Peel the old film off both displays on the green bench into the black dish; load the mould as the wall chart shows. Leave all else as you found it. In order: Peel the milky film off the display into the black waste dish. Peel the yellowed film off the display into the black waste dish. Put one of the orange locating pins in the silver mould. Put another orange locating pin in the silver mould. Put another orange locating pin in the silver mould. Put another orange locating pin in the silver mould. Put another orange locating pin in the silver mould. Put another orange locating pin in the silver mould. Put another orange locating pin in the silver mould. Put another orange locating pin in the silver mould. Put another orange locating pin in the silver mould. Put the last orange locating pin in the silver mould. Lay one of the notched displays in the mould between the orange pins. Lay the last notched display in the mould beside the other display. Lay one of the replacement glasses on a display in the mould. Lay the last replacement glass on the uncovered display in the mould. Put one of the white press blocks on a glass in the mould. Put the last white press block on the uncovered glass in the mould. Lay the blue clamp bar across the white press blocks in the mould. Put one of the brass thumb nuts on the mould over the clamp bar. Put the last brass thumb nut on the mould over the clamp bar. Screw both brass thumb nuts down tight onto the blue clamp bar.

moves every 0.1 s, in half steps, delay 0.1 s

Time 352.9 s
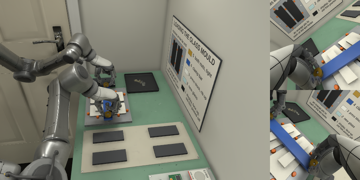C535 R474641407500600500596500530018t515531634i526564634m507569635r489545562e444613314 L466641462500600501400500495018t516468633i524430635m506438633r489455561e364628474

R500498493499514498500t503531488i498492497m499484493 Lt503465485i499521493m500506497
Rt503531488r500501499 L501496486500504500500t502465485i499521492
Rt503531488 Lt502465485i498521492
Rt503531488m498483493 Lt502465485
Rt503531488 Lt501474490i497516494m500504498
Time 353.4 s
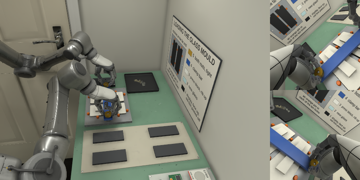C535 R474641407500600500598500520019t515532634i526564634m507569635r489546560e443613315 L466641462500600501400500505016t516467633i526431635m506439632r489453560e363627475

Rt503531488 Lt500491498i499505499m500501500
Rt503531488 L501496486498498501500t500501500i501500500m500499500
Rt503531488 L501496486498494501500i500499500
Rt503531488 L499498487499490498500i500499500m500499500
Rt503531488 L499496487499474498500t500499499i500499500m501498500
Rt503531488 L500498488500458500500t500501499i500497500m501496500
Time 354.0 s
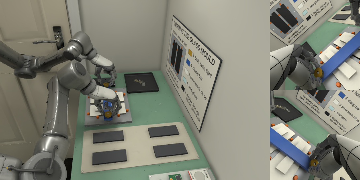C535 R474641407500600500598500521019t515532634i526564634m507570635r489546560e443613315 L466641461501600500400501498021t515471633i526429635m505438632r489453560e364629472

Rt503531488i497491496m499482492 L503498489500446500500t500502499i500496500m501495500
Rt503531488 L502498492500440500500i500497500
Rt503531488 L500498496500438500500i501500500
Rt503532487i498490496 L498498497501440502500i500501500
Rt503533486i498489496 L500498496501450502500t500499501i499501500m501496502r500504511
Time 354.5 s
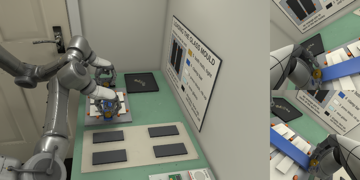C535 R474641407500600500598500521019t515532634i525564634m507570635r489546560e443613315 L467641461501600499413500450028t515473633i527426635m506432632r489453560e371636459

Rt503533486m499481491 L500498496500464500500t500495501i498502500m501498502r500503509
Rt503534486 L500498496502482499500t500490499i498504499m500501501r500501503
Rt503534486 L499498498503494501500t500500501i500499500m500496501r500500503
Rt503533486 Lm500495501
R503498494t503533487
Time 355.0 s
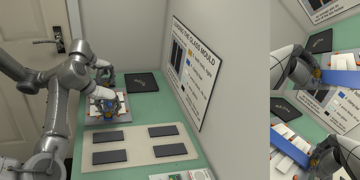C535 R474641407500600500598500520019t516532634i526564634m509570635r489546560e443613315 L467641460500600500426500433029t515473634i525428635m507428635r489456569e375637455

Rt503533487 L498498497500500500500i500500501m500501500
Rt503533486 Li500504500m500506500
Rt503533486 L499498498500502500500i500508500m500509500
Rt503533487 Lt500499500i500506500m500504500
Rt503533487 L499498498500502500500i500505500m500505500
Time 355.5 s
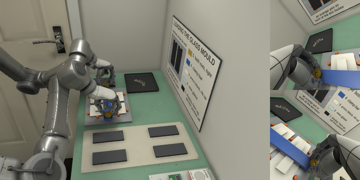C535 R474641407500600500598500520019t516532634i526564634m509569635r489546560e443613316 L467641461500600500426500433026t514474635i526432635m507432635r489456571e375637455

Rt503533487 L500498496500504500500t501491498i499502499m500503499
Rt503533487m497481492 L498498497500506500500t502478494i498508497m500509496r500500498
Rt503532487i497490497 L498498497500518500500t504466488i498514495m499514493r500500497
Rt503532487 L500496496500532500500t504464486i498516494m499517492r500500497
Rt503532487i498490496 L500496496502542499500t504463485i497518493m499518491r500500497e473484541
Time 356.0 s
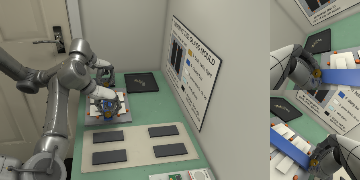C535 R474641407500600500598500520019t516532634i525564635m507570635r489546560e443613316 L467641461500600500419500441020t515471634i526434635m506434635r489456569e372636458

Rt503532487 L500496496500546500500t504462484i497519492r500500497
Rt503532487 L500496496499548498500t504461483i497520492m500517491r500500497
Rt503532488 L499496494499548498500t504462484r500499497
Rt503532487 L499496491499548498500t504463484m499515492r500499497
Rt503532487 L500496488500546500500t503464486m498514493r500499497
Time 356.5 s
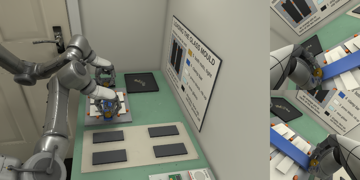C535 R474641407500600500598500520018t515532634i526564634m506569635r489546560e443613315 L466641462500600500403500477019t515469634i526432636m507437634r489456564e365631470

Rt503532487 L500494488500532500500t503465486
Rt503533487 Lt503467487i496521492m501512494r500499498
Rt503533487 Lt502468488
Rt503533487 Lt502469488m502511494r500498499
R500498496500500500500t503532487 L500496496500500500500t502469488i496521492
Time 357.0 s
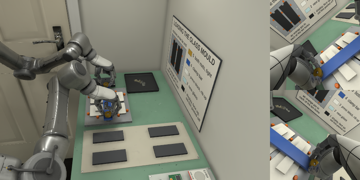C535 R474641407500600500598500520018t515532634i526564634m506569635r489546560e443613315 L466641461500600501400500494018t515469634i526432636m505437634r489454561e364629473

Rt503532487 Lt502469488
R500498496t503532487 L499496494t502470489m500510495
Rt503532487 Lt501470489
Rt502532487 Lt501470489
R498498497t502532487 L499498498500500500500t501470489
Rt502532487 Lt501470489
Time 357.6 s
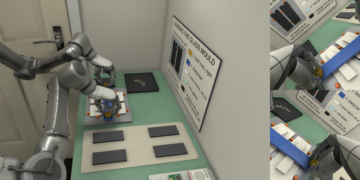C535 R474641407500600500598500521018t516532634i526564634m506570635r489546560e443613316 L466641461500600501400500495018t515469634i527432636m505438634r489453560e364629473

Rt502532487 Lt501469488
R498498497500500500500t502532487m499481491 Lt501469488
Rt501520494i498494498m500488495 Lt500481494i497513496m500506497
Rt500503499i500499499m500498499 Lt500497499i499502499m500501499
Rt500499500i500501500m500501500 Lt500501500i500499500m500499500
hold
R499498498t500499500 Lt500501500m500499500
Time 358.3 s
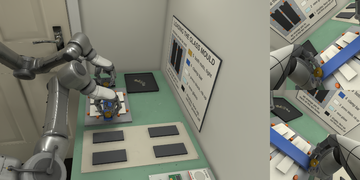C535 R474641407500600500598500520023t515530634i526566635m506572636r489546560e443613316 L466641462500600501400500494022t515472634i527429636m505436634r489453560e363629473

Ri500501500m500501500 Li500499500m500499500
Rt500497500i500504500m500504500 Lt499503500i500496500m500495500
Rt499493499i500510500m500508499r500498504 Lt499507500i499493499m501487500r500502504
Rt499491500i500513501m500509500r500497507 Lt499508500i499491499m501482500r500501505
Rr500498508 Lt499506500i499493500m501488501r500501506
Rm500502500r500499506 Lt500502500r500501506
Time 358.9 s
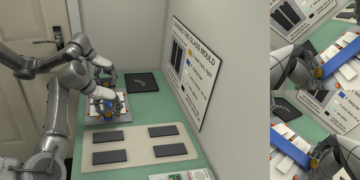C535 R474641407500600500598500521043t514521634i526579635m506581635r489543567e443613316 L466641462500600501400500494044t514479634i526420635m506419635r489454565e363629473

Rr500500504
Ri499501500 Lr500502504
Rr500500502
R500494496r500500501 L500492496
R501484495e512486497 L499484491500502500500
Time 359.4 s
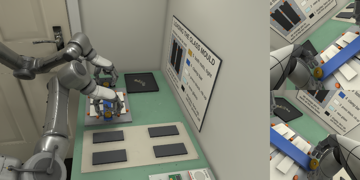C535 R474641407500600500598500521045t514520634i525581635m506581635r489543571e443613316 L466641461500600501400500494045t514480634i526419636m506418635r489457571e364629473

R502468492500496500500e529468490 L501474490497498499500
R500448488500488500500e549444476 L500464493497490499500
R500438472500478500500e556436453 L498456497500480500500
R498442438501470502500e544450421 L494446497500472500500
R498448410501466502500e526468391 L486440496500468500500
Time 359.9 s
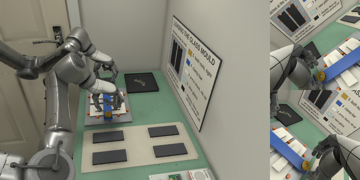C535 R475629401501600500594500534045t514520634i525581635m506581635r489543571e454601305 L466631460501600499402500482045t514480634i526419636m506418635r489457571e369628472

R498454399501466502500e514476382 L482440497501466502500
R497462409500470500500e508476395 L482448497501470502500
R496474435498478501500 L486462499501480502500
R498482462498486501500 L490478499501488502500
R499490482 L496490500
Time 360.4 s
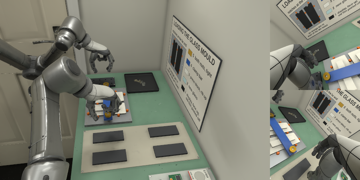C535 R474620382501600500584500555045t514520634i525581635m506581635r489543571e456596282 L463620460500600500408500461045t514480634i526419636m506418635r489457571e377627471

hold
hold
hold
hold
hold
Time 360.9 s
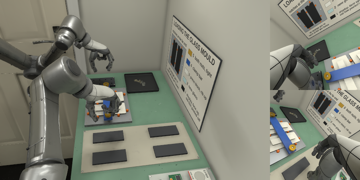C535 R474620381500600500583500555045t514520634i525581635m506581635r489543571e456596282 L463620460500600500408500460045t514480634i526419636m506418635r489457571e377627471

hold
hold
hold
hold
hold
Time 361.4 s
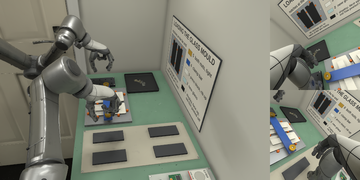C535 R474620381500600500583500555045t514520634i525581635m506581635r489543571e456596282 L463620460500600500408500460045t514480634i526419636m506418635r489457571e377627471

done
